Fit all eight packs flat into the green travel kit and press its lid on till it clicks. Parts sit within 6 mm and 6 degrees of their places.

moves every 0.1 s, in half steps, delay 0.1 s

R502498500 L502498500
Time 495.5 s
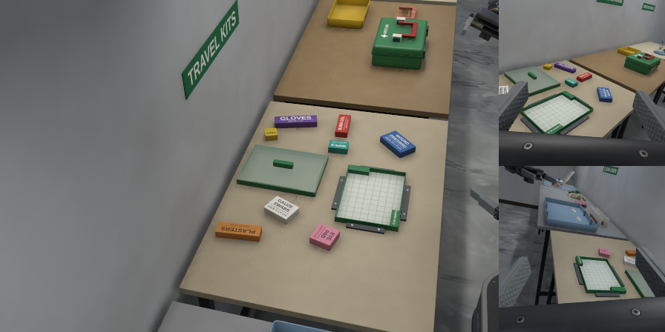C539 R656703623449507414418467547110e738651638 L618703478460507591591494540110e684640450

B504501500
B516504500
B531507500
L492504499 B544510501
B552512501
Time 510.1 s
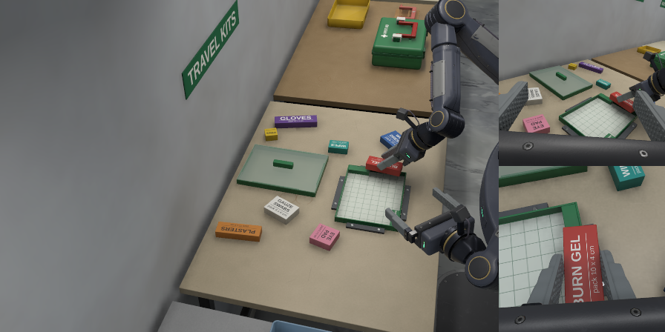C539 R582768575439575528541500591037e629683624 L576717480460507591591494541110e643653453

R508492476498482500500
R507500481498484502500
hold
R502500498500498500500
hold
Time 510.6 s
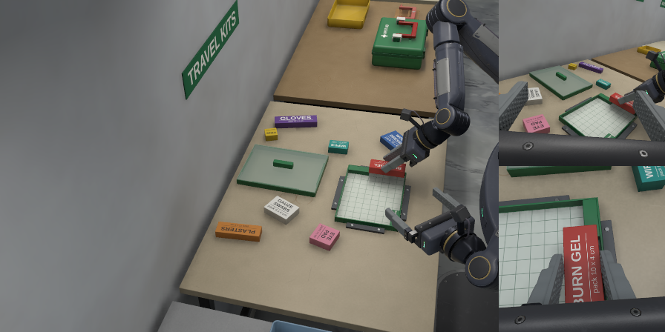C539 R583767570436574519529501596037e630683625 L576717480460507591591494541110e643653453

hold
R505502503498500498500
R505504505
R503504504
R502506502
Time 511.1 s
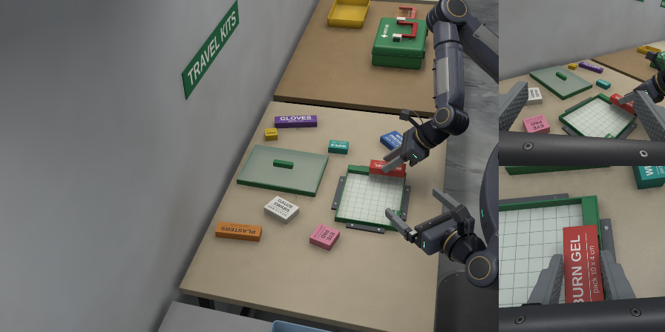C539 R583767570437575519529501596037e630683626 L576717480460507591591494541110e643653453

R502508500
R502510500
R502512502
R502514502
R502514502
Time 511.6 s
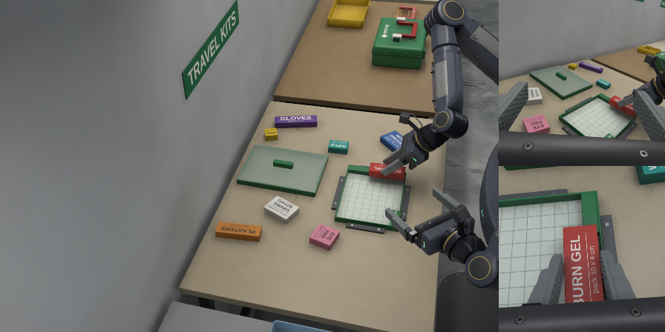C539 R583770570437575519529501596037e628684626 L576717480460507591591494541110e643653453

R502514500
R502512500
R502510502
R505506505
R508502509498500500508
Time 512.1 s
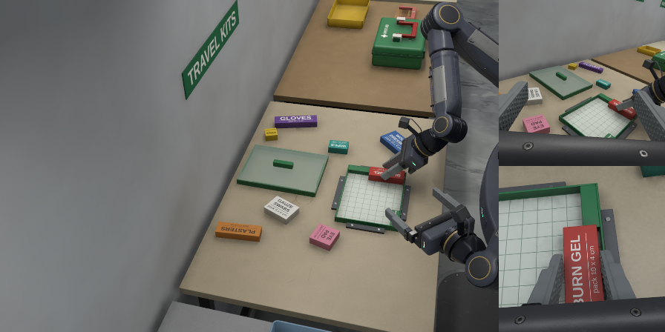C539 R583774570437575518529501596037e626687625 L576717480460507591591494541110e643653453

hold
R503498504500500500500
hold
hold
R502500500
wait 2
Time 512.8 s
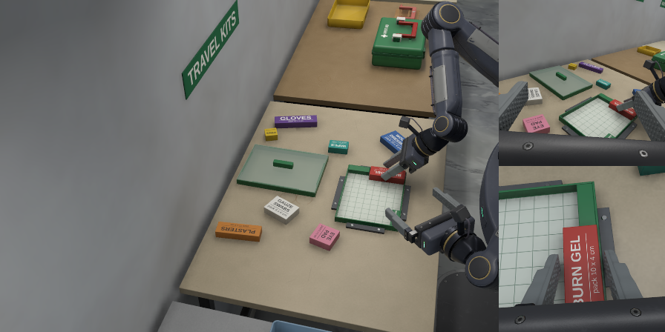C539 R584774571437575518529501596045e627687626 L576717480460507591591494541110e643653453

hold
R502482502
R502466502500500500515
R502458502
R495458505
R466464528500496502500
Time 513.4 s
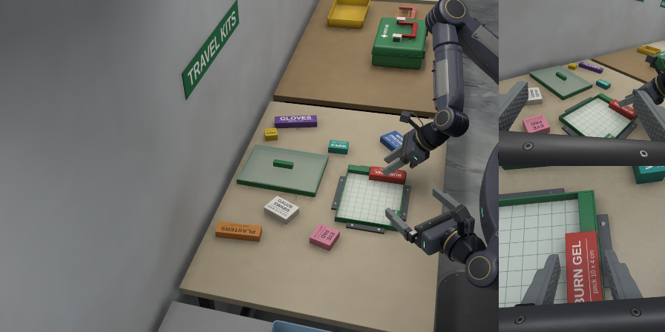C539 R584770571437575518529501596045e630683626 L576717480460507591591494541110e643653453

R434472552500492502500e541496546
R413484568501490504500e533510549
R403494574501488504500e524516544
R400498577501486504500e517522538
R398498579501488506500e510526531
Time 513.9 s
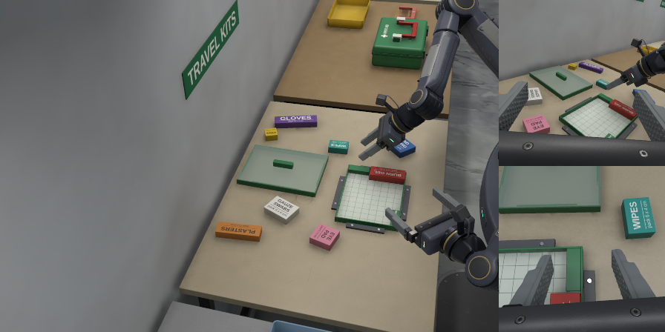C539 R569763582435574515524501597060e639682636 L576717480460507591591494541110e643653453

R398498579501488506500e502530524
R403498574501488506500e493532518
R402500576501488504500e486538515
R398500577501488504500e477546510
R398500577501488506500e471556507
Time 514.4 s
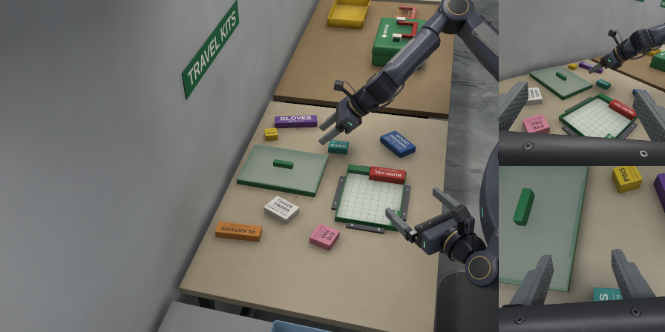C539 R539762605431572507511501599060e639690642 L576717480460507591591494541110e643653453

R400500575501488506500e466566504
R407502569501488506500
R416504562501490504500
R435504546501492504500
R456502528500494502500
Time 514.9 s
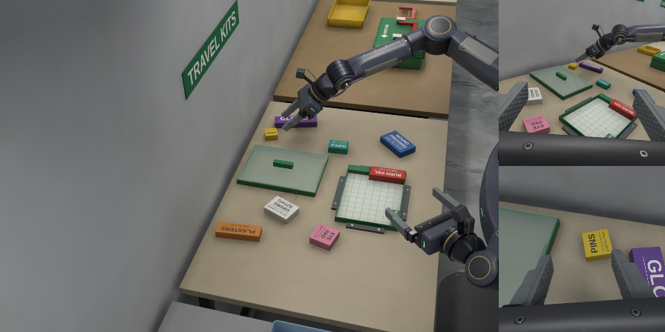C539 R514763624428569501502500600060e630707642 L576717480460507591591494541110e643653453

R480500514
hold
hold
hold
hold
hold
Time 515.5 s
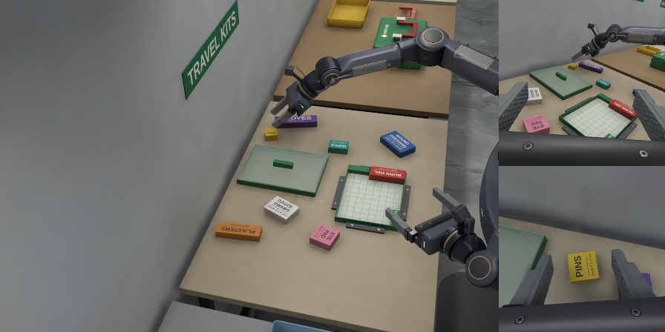C539 R506764629427568499498500600060e626713641 L576717480460507591591494541110e643653453

R498508498500498502500
R491520497500494502500
R485534497500492500500
R483542495500492500500
R487538496500494500500
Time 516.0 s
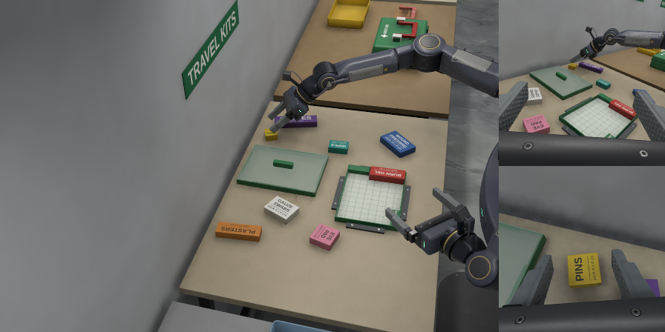C539 R504769629427568496494500600060e625718640 L576717480460507591591494541110e643653453

R498526498500496500475
R502514500
R502506502
R502502500
hold
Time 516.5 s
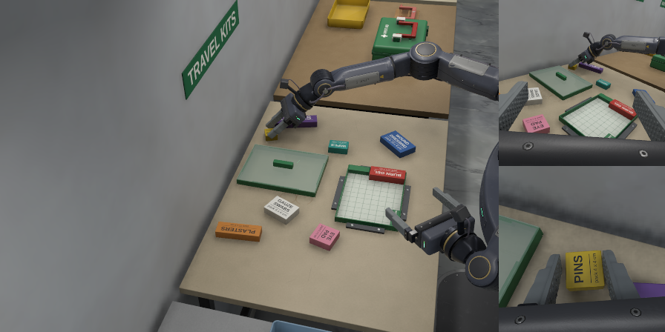C539 R502775628427568494491500600038e623724638 L576717480460507591591494541110e643653453

hold
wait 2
R502484500
R506466497
R521448482500492500500
R542446464500480500500
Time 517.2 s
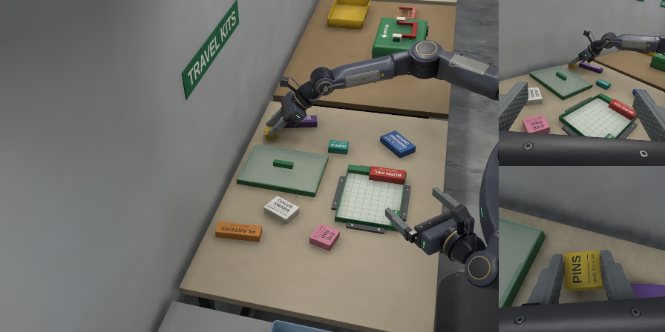C539 R503772628427568494491500600037e623722638 L576717480460507591591494541110e643653453

R565462442500470502500
R580484425498462500500
R585498420498460500500
R587498418500458500500
R589498417500456500500
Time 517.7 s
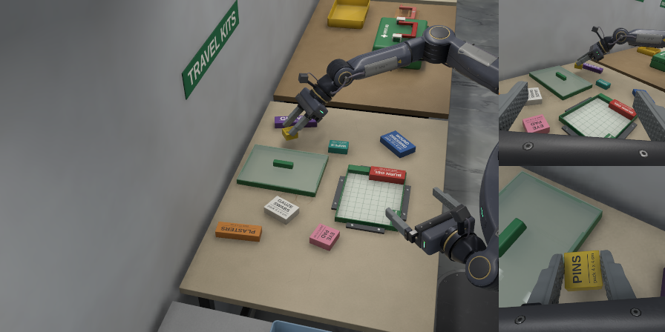C539 R519764612431568474465500594037e635716649 L576717480460507591591494541110e643653453

R589500417498458500500
R589500417498458500500
R589500417500456500500
R587500419500458498500
R589500415500458498500
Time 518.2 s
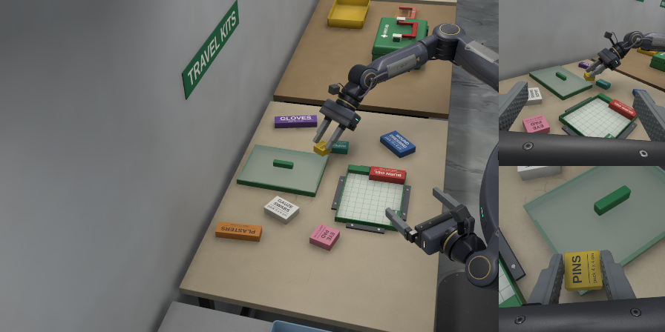C539 R543764590446568450432499573037e643719656 L576717480460507591591494541110e643653453

R587502418498458500500
R587504419498458500500
R584504424500460500500
R575506432500464500500
R558506447500472500500
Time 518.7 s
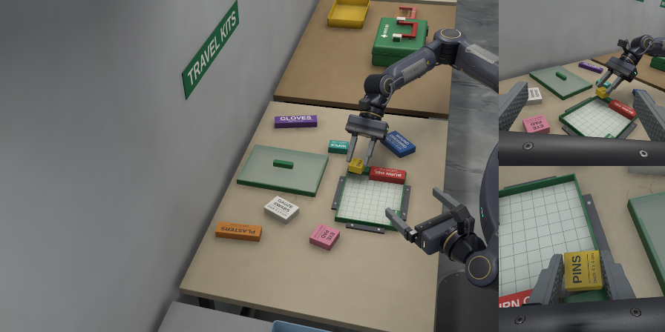C539 R565765569468568434410499543037e645723657 L576717480460507591591494541110e643653453

R539502467500482498500
R520500484
hold
hold
hold
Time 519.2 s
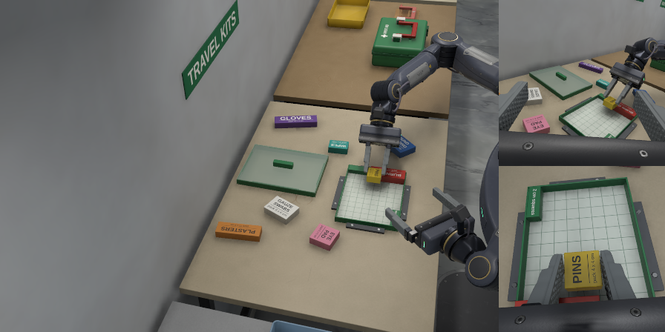C539 R574766561478568430404500530037e643725656 L576717480460507591591494541110e643653453

R504502499
R506508501500498502500
R506516501
R504520501
R502522500
R502520500
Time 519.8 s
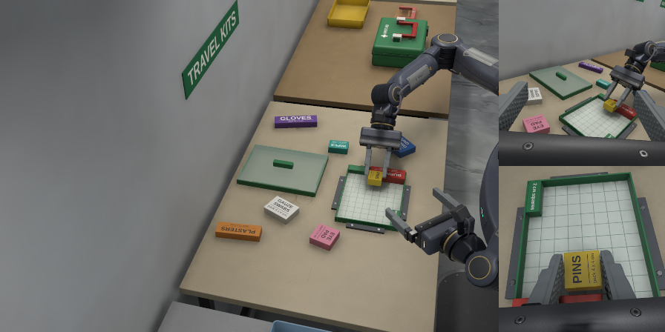C539 R575769561479568430404499529037e643727657 L576717480460507591591494541110e643653453

R500516502
R502512502
R503506506
R503502508500500500508
hold
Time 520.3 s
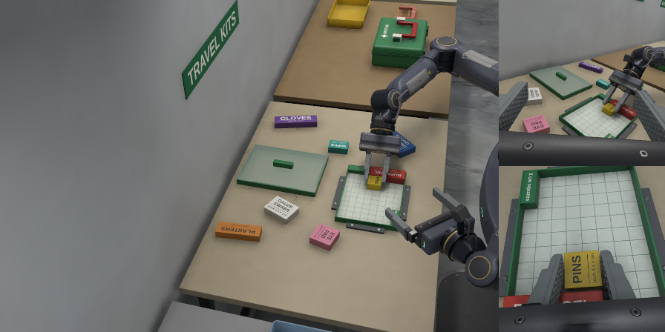C539 R575773561479568430404499529037e644730657 L576717480460507591591494541110e643653453

hold
hold
hold
hold
R502484500
R504468501
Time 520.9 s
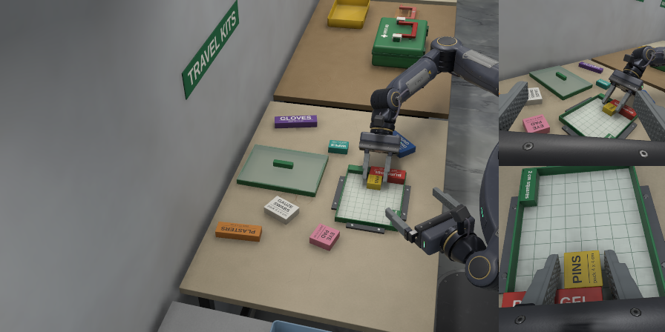C539 R575773562479568430404500529045e644730657 L576717480460507591591494541110e643653453

R505460503500502500500
R506460509500504500500
R519464539500514500500
R538470575500524500500
R550478599502532500500e614468547
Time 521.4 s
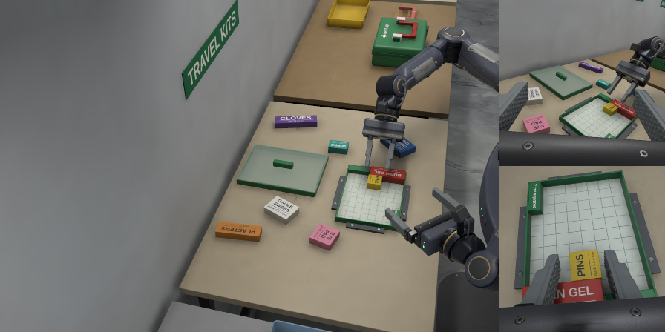C539 R577765565475568431406500533045e648723660 L576717480460507591591494541110e643653453

R553484606502534500500
R554488610502536498500
R554490612502536498500
R554490608502536498500
R554488608500536498500
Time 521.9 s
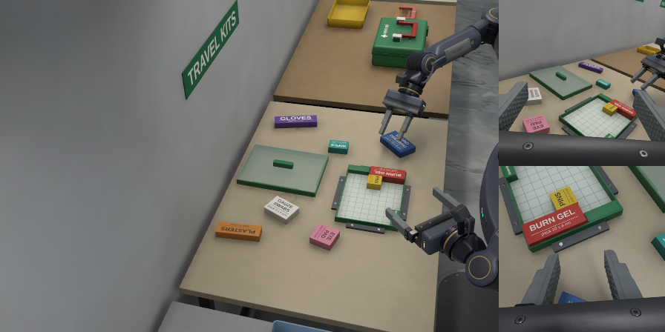C539 R592760597454570445423500564045e683714669 L576717480460507591591494541110e643654453

R551488605500534500500
R547490591502530500500
R535494571502522498500
R524496546502514498500
R510498521500508500500
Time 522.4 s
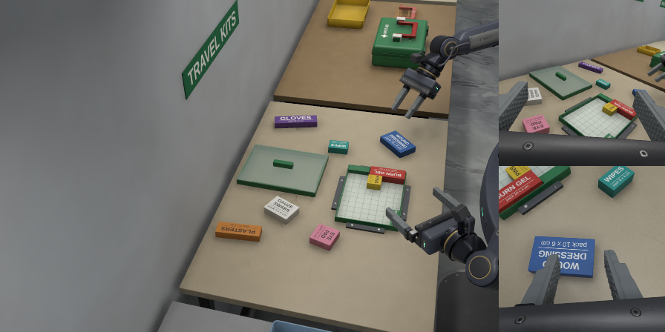C539 R604758620442571459443500582045e712709665 L576717480460507591591494541110e643654453

R503498506
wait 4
R502498498
hold
hold
hold
L500500500
L496502501498500500500
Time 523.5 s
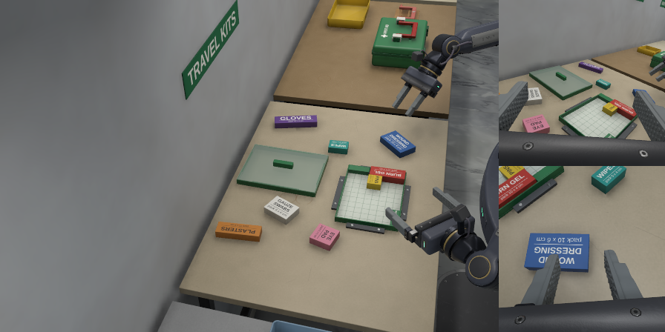C539 R604758622441570461445500583045e715709664 L576717480460507591591494541110e643654453

L487508504496498501500
L475516508494498501500
L464524513492498501500
L454530516490496502500
L445536520489494504500e476518478
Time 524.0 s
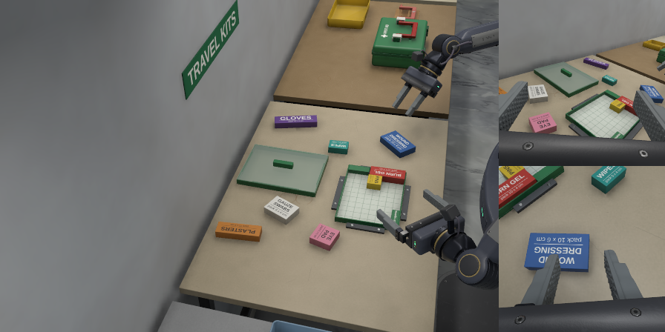C539 R604758622441570461445500583045e715709664 L571721482459511590591497542110e640655452

L436540526487492504500e473522474
L426542531485492505500e469524475
L422540538483490505500e464528478
L418540541485488505500e462530478
L413540548485486505500e456536479
